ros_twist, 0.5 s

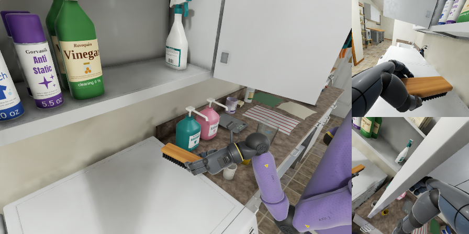R 282 54 1664, 0 0 -100, 100 0 0, 83, tips 17 -11 104, 26 92 107, 7 92 107. L 468 452 1216, 79 15 -59, 18 -98 0, 43, tips 17 -12 106, 26 -71 106, 7 -71 106. Camera 179 836 1670, 61 -60 -52, -68 -73 5

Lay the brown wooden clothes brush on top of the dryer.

right_twist: {linear: {x: 0.000, y: 0.001, z: 0.000}, angular: {x: 0.00, y: 0.00, z: 0.00}}
right_gripper: {position: 0.083}
right_thumb: {thumb_x: 0.000, thumb_y: 0.000, thumb_z: 0.000}
right_index: {index_x: 0.000, index_y: 0.000, index_z: 0.000}
right_middle: {middle_x: 0.000, middle_y: 0.000, middle_z: 0.000}
left_twist: {linear: {x: 0.006, y: 0.007, z: -0.223}, angular: {x: 0.00, y: 0.00, z: 0.02}}
left_gripper: {position: 0.028}
left_thumb: {thumb_x: 0.000, thumb_y: 0.000, thumb_z: 0.000}
left_index: {index_x: 0.000, index_y: 0.000, index_z: 0.000}
left_middle: {middle_x: 0.000, middle_y: 0.000, middle_z: 0.000}
